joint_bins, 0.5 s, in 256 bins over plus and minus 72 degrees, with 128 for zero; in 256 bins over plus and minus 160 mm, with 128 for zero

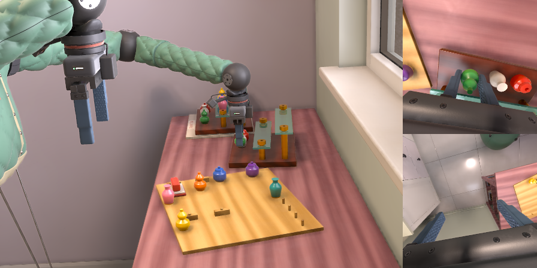R joints 145 87 -121 123 -75 108 -143, 523 -525 1180, 0 0 -100, 0 100 0, 110. L joints 74 59 -85 102 80 -83 38, 761 376 828, 0 0 -100, 9 100 0, 35. Torso joints 637. Base. Camera 756 -1461 1463, -6 95 -31, 100 4 -7

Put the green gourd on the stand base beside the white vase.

128 128 128 128 128 128 128 255 126 127 127 127 126 131 128 73 128 128 128 128
